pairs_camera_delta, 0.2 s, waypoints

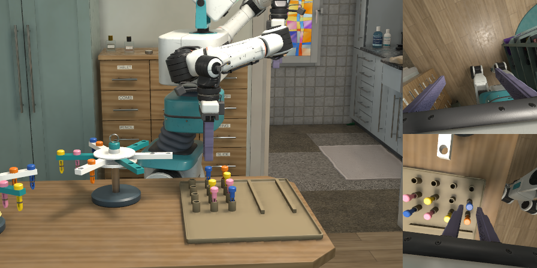R 20 61 1786, 0 97 26, -8 -26 96, 33. L 289 -272 2325, 0 97 25, -20 25 -95, 128. Base. Camera 620, 0 -97 -25

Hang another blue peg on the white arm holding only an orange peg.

R: position x=+0 y=+10 z=+3 | L: position x=+0 y=+0 z=+0 | base forward=+0 left=+0 turn_left=+0.0
